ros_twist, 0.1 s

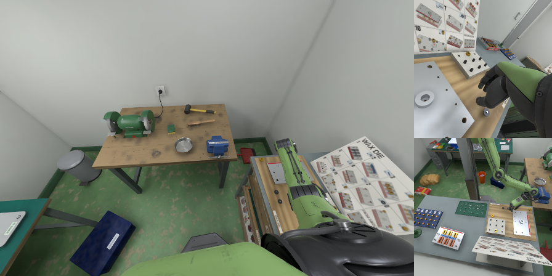R 357 -507 103, -8 -6 -99, -92 -38 10, 21, tips 15 29 124, 24 65 125, 6 65 125, -10 40 66. Base. Camera 126 -11 825, 63 -10 -77, -15 -99 0

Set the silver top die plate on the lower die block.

twist: {linear: {x: 0.000, y: 0.000, z: 0.000}, angular: {x: 0.00, y: 0.00, z: 0.00}}
gripper: {position: 0.021}
thumb: {thumb_x: 0.000, thumb_y: 0.000, thumb_z: 0.000}
index: {index_x: 0.000, index_y: 0.000, index_z: 0.000}
middle: {middle_x: 0.000, middle_y: 0.000, middle_z: 0.000}
ring: {ring_x: 0.000, ring_y: 0.000, ring_z: 0.000}
cmd_vel: {linear: {x: 0.285, y: -0.003}, angular: {z: -0.25}}
